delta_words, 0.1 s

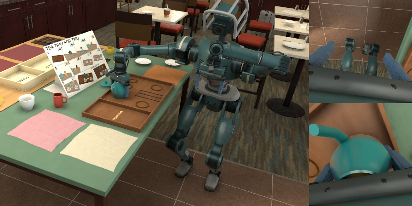R -136 778 1472, 0 100 1, -79 0 61, 97. L 319 621 1285, 0 100 0, -87 0 50, 110. Base. Camera 810, 4 49 87, 100 -8 0

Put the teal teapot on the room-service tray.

R tipaway 0 open 13 L right 0 B500500500
